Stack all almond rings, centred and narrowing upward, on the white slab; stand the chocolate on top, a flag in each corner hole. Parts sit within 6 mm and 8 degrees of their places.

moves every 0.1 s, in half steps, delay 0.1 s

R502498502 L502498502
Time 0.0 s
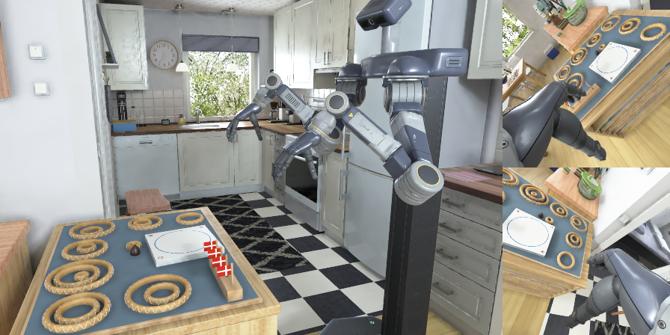C513 R498551602500600500401500488096t515488623i521606624m504606625r487607622l472604602e574550579 L536567510500600500599500512096t515512623i521394624m504394625r487393622l472396602e612563476

hold
R502496506500500502500
R500490510500500504500
R495482516500500506500e486502509
R491472522500502510500e479504517
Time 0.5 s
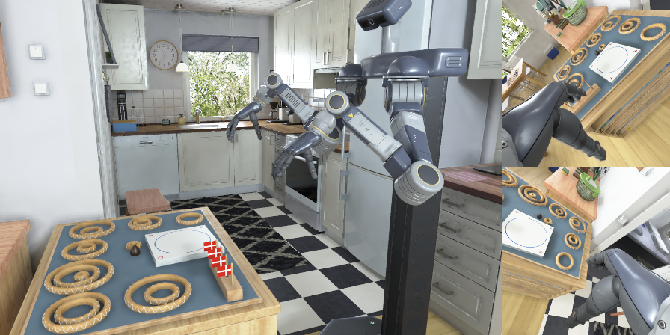C513 R498550603499600500401499488096t515488623i521606624m504606625r487607622l472604602e573550580 L536566510500600500599500513096t515512623i521394624m504394625r487393622l472396602e612563476

R489462528499502514500e475504519
R489452534499500518500e469502523
R490444540501500520500e465502529
R492438544503500524500e463504537
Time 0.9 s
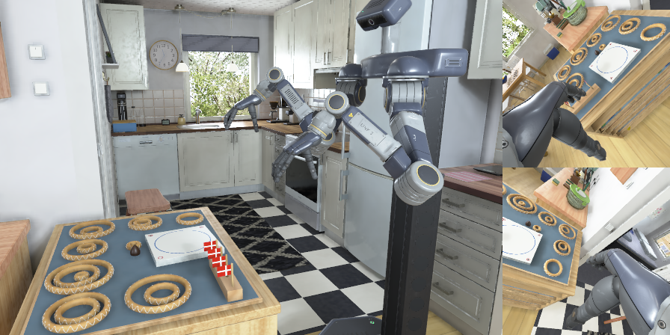C513 R495541609486599500402487489096t515488623i521606624m504606625r487607622l472604602e568550584 L536567510500600500599500513096t515512623i521394624m504394625r487393622l472396602e612563476

R496434546505500526500e460506542
R500430548509500528500e458502550
R504426548511498528500e456504556
R510426548515496529500e455504564
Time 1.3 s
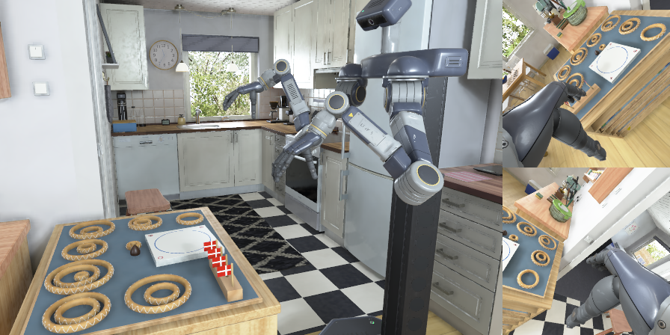C513 R493525619466594506406467487096t515488623i521606624m504606625r487607622l472604602e559551593 L536566510500600500599500513096t515512623i521394624m504394625r487393622l472396602e612563476

R518426545519494531500e459504570
R525430539525492529500e463504577
R531438535529490527500e467504583
R535448527533490525500e473506589
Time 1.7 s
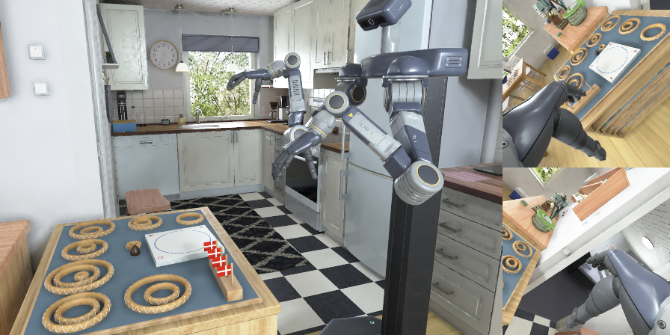C513 R496511628448584517415452477096t515488623i521606624m504606625r487607622l472604602e550552609 L536566510500600500599500513096t515512623i521394624m504394625r487393622l472396602e612563476

R537460521537490521500e480506593
R537474515539488516500e486502598
R528484509538486509500e492500600
R510494504532486503500e498496600
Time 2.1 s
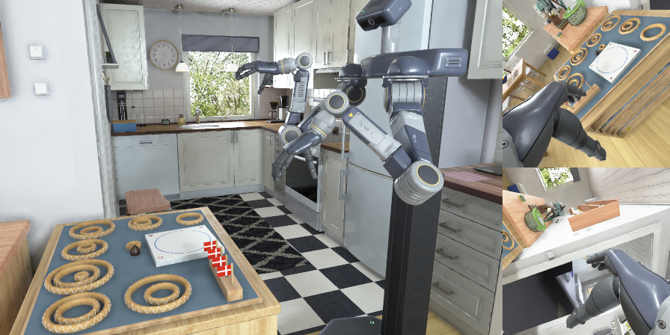C513 R503500633433565536427450453096t515488623i521606624m504606625r487607622l472604602e545553629 L536566510500600500599500513096t515512623i521394624m504394625r487393622l472396602e612563476

R488502504522486497500e506492600
R474512505512488490500e512488603
R470524511507490484500e520486601
R471536517501492480500e528486597
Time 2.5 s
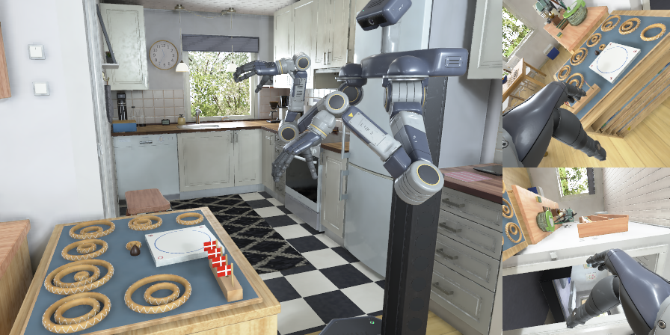C513 R500502634432562539430462439096t515488623i521606624m504606625r487607622l472604602e546550652 L536566510500600500599500513096t515512623i521394624m504394625r487393622l472396602e612563476

R477546525497494476500e536486593
R483556531493496474500e547486590
R489560538489500472500e551484584
R496562544485504469500e553484574
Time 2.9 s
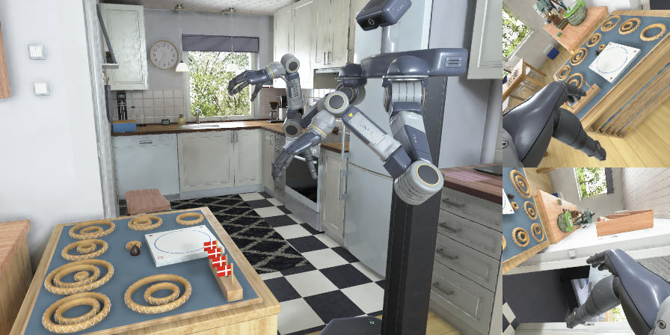C513 R495514639444575535426474437096t515488623i521606624m504606625r487607622l472604602e554547673 L536566510500600500599500513096t515512623i521394624m504394625r487393622l472396602e612563476

R504564546483506467500e555484566
R510562548481508469500e560484560
R516560549479512471500e560486552
R520556547479514471500e558486546
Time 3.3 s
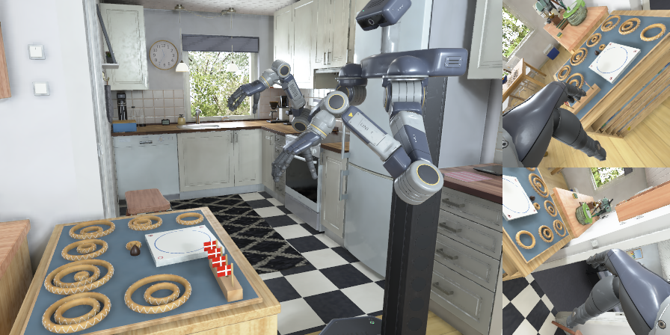C513 R497529650466590527418485445096t515488623i521606624m504606625r487607622l472604602e567543689 L536566510500600500599500513096t515512623i521394624m504394625r487393622l472396602e612563476

R522550545479514473500e556486540
R522544543479514477500e553488532
R525538539479514481500e549490526
R523532533481514483500e543490522
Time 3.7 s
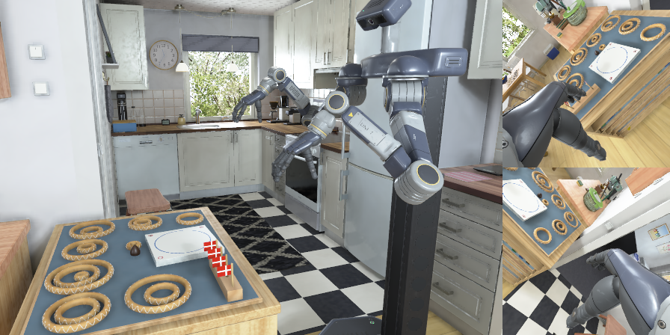C513 R502541659486598514411494456096t515488623i521606624m504606625r487607622l472604602e580540697 L536566510500600500599500513096t515512623i521394624m504394625r487393622l472396602e612563476

R521526527485514485500e535490517
R519520523488512488500e528494511
R515516517490508492500e522496507
R512510510492506494500e516494507
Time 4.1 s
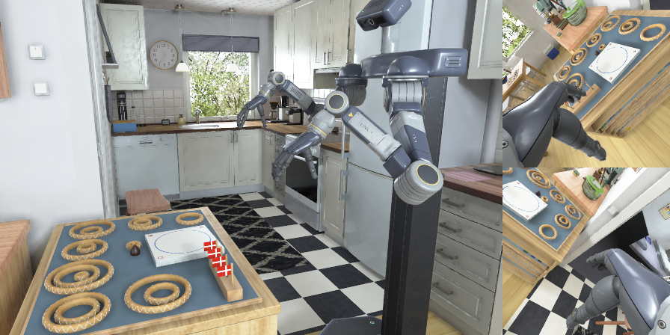C513 R507546664498600503406499465096t515488623i521606624m504606625r487607622l472604602e589539701 L536566510500600500599500513096t515512623i521394624m504394625r487393622l472396602e612563476

R508504506496504496500e508496504
R504500502
hold
hold
hold
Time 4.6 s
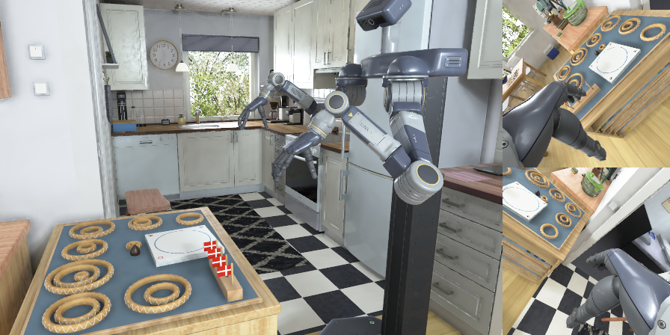C513 R508548666500600500406500467096t515488623i521606624m504606625r487607622l472604602e591538702 L536566510500600500599500513096t515512623i521394624m504394625r487393622l472396602e612563476

hold
R504498498
R504496498
hold
R504498500
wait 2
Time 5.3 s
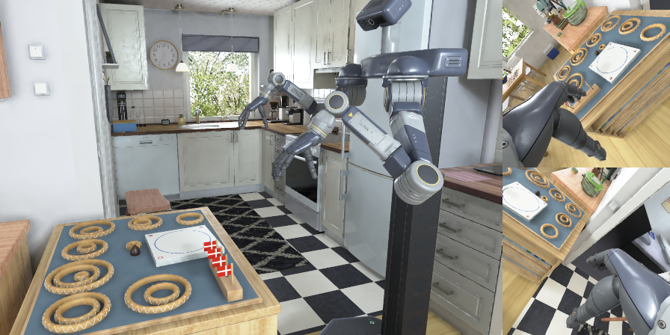C513 R508547665500600500406500467096t515488623i521606624m504606625r487607622l472604602e591538702 L536566510500600500599500513096t515512623i521394624m504394625r487393622l472396602e612563476

B501499502
B504498508
B509496518
B514493527
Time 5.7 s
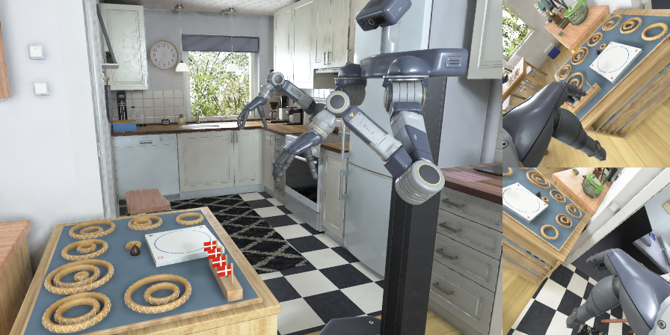C513 R506547664500600500406500466096t515488623i521606624m504606625r487607622l472604602e590538702 L537566509500600500599500514096t515512623i521394624m504394625r487393622l472396602e613563476

B518491536
B522489544
B526487551
B529486557
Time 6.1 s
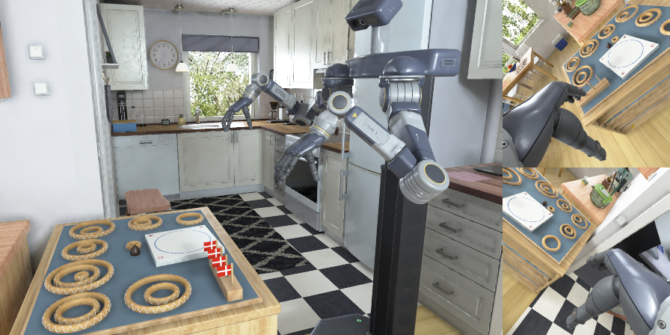C513 R488547651500600500411500455096t515488623i521606624m504606625r487607622l472604602e569538699 L537566501500600500597500526096t515512623i521394624m504394625r487393622l472396602e616563477

B532485564
B535484569
B537483573
B539482576
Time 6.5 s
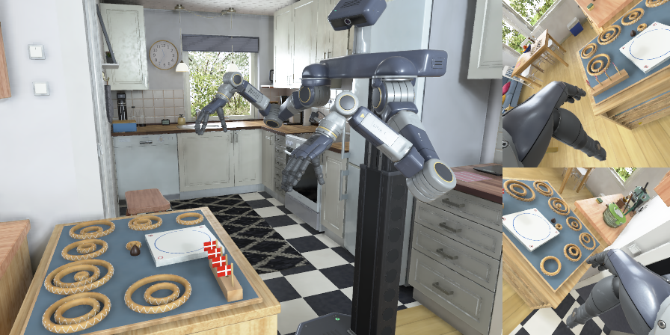C513 R462547625500600500422500437096t515488623i521606624m504606625r487607622l472604602e533538689 L540566488500600500589500545096t515512623i521394624m504394625r487393622l472396602e622563480

B540482579
B540482579
B540482579
B540482578
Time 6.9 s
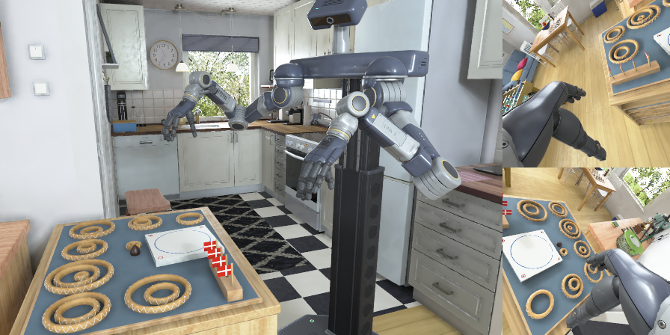C513 R438548587500600500439500420096t515488623i521606624m504606625r487607622l472604602e492538666 L547566473500600500576500565096t515512623i521394624m504394625r487393622l472396602e629563485

B539483576
B536483572
B534484567
B531485562
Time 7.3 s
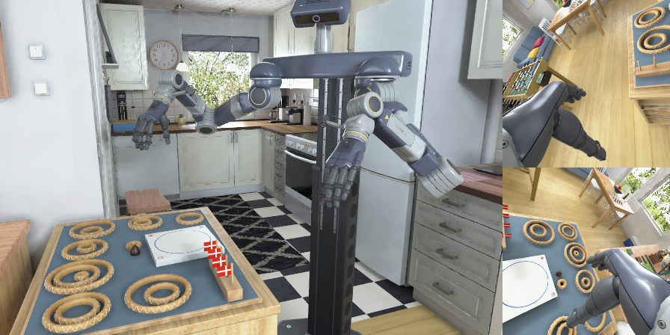C513 R425548546500600501460501409096t515488623i521606624m504606625r487607622l472604602e458538636 L557566461500600500559500581096t515512623i521394624m504394625r487393622l472396602e634563492

B528487556
B525488549
B521490542
B516492534
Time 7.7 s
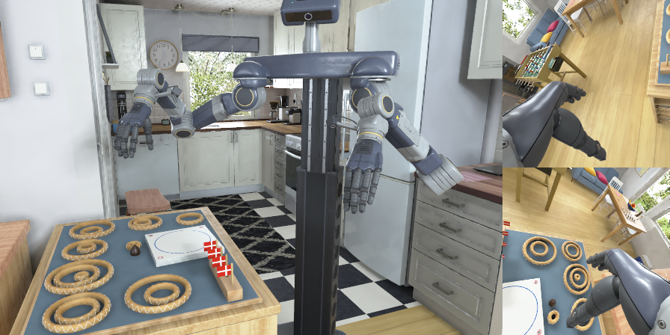C513 R421547519500600500474500404096t515488623i521606624m504606625r487607622l472604602e438538608 L565566454500600500546500589096t515512623i521394624m504394625r487393622l472396602e637563497

B512494525
B508496515
B503498506
hold
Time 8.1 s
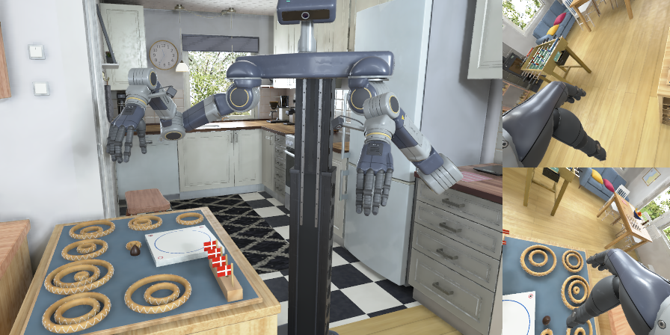C513 R421547503500600500482500402096t515488623i521606624m504606625r487607622l472604602e431538594 L570566451500600500538500592096t515512623i521394624m504394625r487393622l472396602e638563500

hold
hold
hold
hold
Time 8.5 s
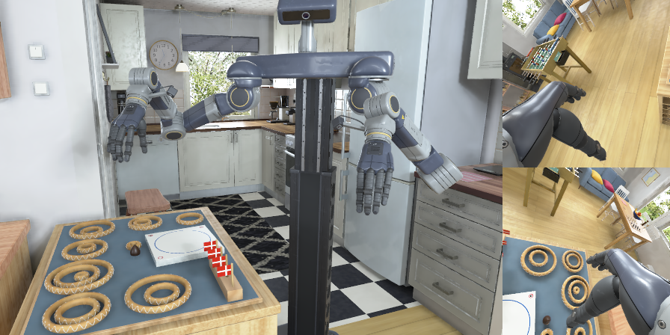C513 R422547504500600500482500402096t515488623i521606624m504606625r487607622l472604602e431538594 L570566451500600500538500592096t515512623i521394624m504394625r487393622l472396602e638563500

hold
R502498502
hold
hold
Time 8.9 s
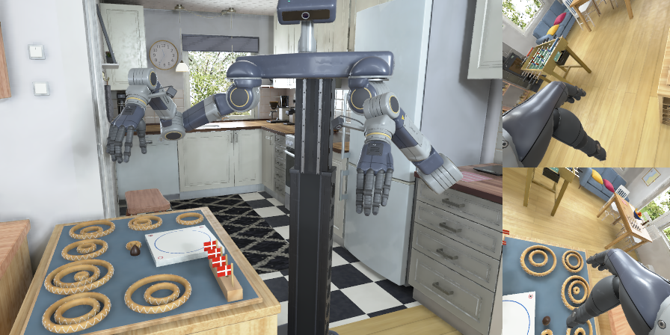C513 R422547503500600500482500402096t515488623i521606624m504606625r487607622l472604602e431538594 L570566451500600500538500592096t515512623i521394624m504394625r487393622l472396602e638563500

hold
R502506500e500506498 L502506500e500506498
R502518502e500518498 L502518500e500518498
R502530502e500532498 L502530502e500532498
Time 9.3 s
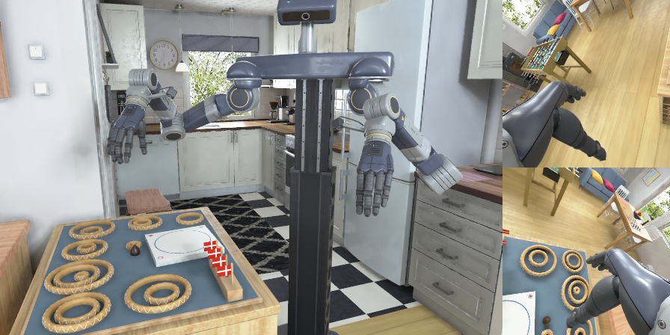C513 R422549503500600500482500402096t515488623i521606624m504606625r487607622l472604602e431538594 L570568451500600500538500592096t515512623i521394624m504394625r487393622l472396602e638563500

R502540502e500540498 L502542502e498542502
R502550502e502548500 L502550502e498548508
R502548502e502548500 L502550502e498546506
R502544502e500544498 L500546502e500544502
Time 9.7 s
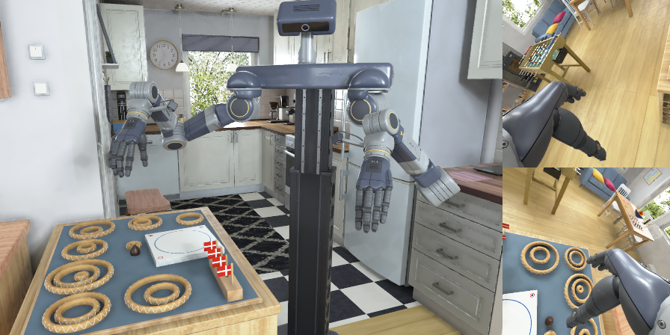C513 R422559503500600500482500402096t515488623i521606624m504606625r487607622l472604602e431547594 L570578451500600500538500592096t515512623i521394624m504394625r487393622l472396602e637572501

R502540502e500542498 L500540502e500540498
R502538502e500540498 L502538502e500540498
R502538502e498538498 L502538502e500540498
R502538502e498538498 L502540502e500540498
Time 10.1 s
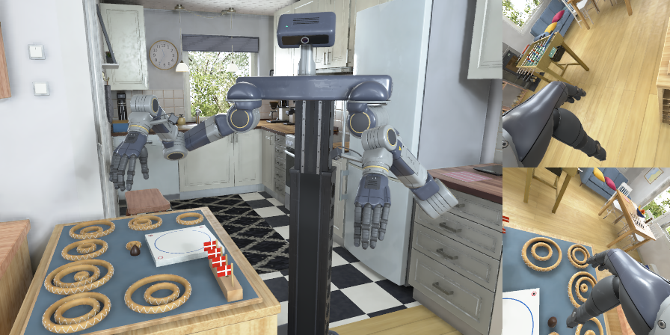C513 R422568503500600500482500402096t515488623i521606624m504606625r487607622l472604602e431557594 L570587451500600500538500592096t515512623i521394624m504394625r487393622l472396602e637582502

R502538502e498540498 L502538502e500540498
R502538502e500540498 L502538502e500540498
R502538500e498538498 L502538502e500538498
R502534500e498536498 L502534502e500536494
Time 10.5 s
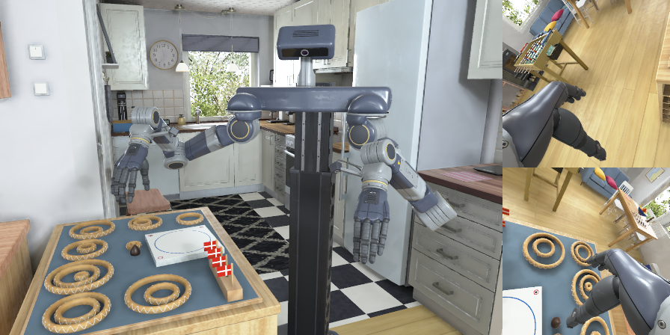C513 R422577503500600500482500402096t515488623i521606624m504606625r487607622l472604602e431566594 L570596451500600500538500592096t515512623i521394624m504394625r487393622l472396602e637591502

R502524502e496528496 L502524500e501530486
hold
R500500502 L502502502
hold
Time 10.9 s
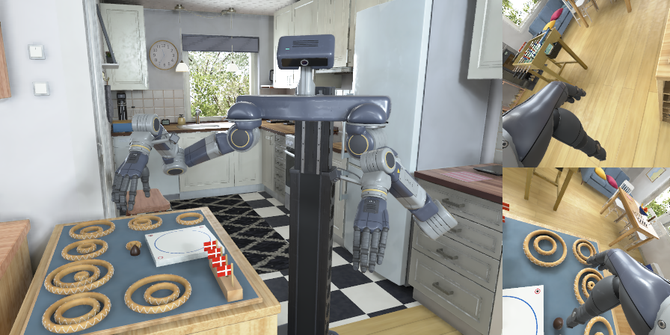C513 R422581503500600500482500402096t515488623i521606624m504606625r487607622l472604602e431572594 L570600451500600500538500592096t515512623i521394624m504394625r487393622l472396602e637597500

hold
hold
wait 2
Ri501500500m501500500r500484501l500495502
Ri502500500r500456492l502471507
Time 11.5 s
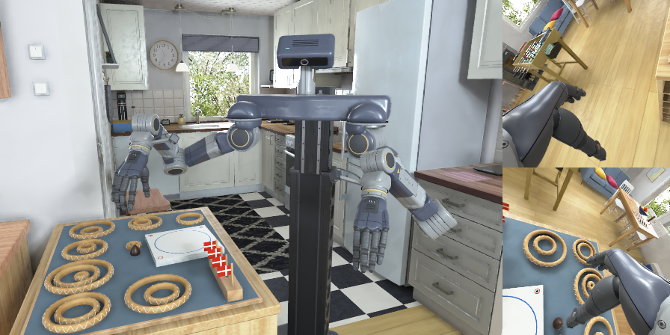C513 R421582503500600500482500402096t515488623i521606624m504606625r487607622l472604602e431572594 L570601451500600500538500592096t515512623i521394624m504394625r487393622l472396602e637597500

Ri502500500m502500500r502438465l506442491
Rr503453448l507442463
Rl505468455
Rr501497481l501493468
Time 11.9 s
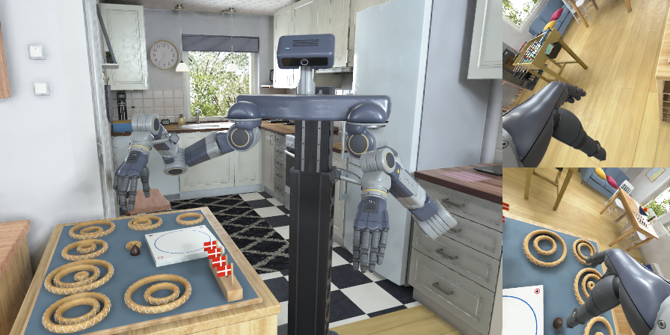C513 R421582503500600500482500402096t515488623i523605624m506606625r489549600l475556603e431572594 L570601451500600500538500592096t515512623i521394624m504394625r487393622l472396602e637597500

Rr500500495l500500490
Rt500502501i500496501m500498500r500501495l500501495
R496504502500508500500t500511501i500486501m500489500 L506494498
R486508501500518500500t500511501i501486501m500488500 L514488493500504500500
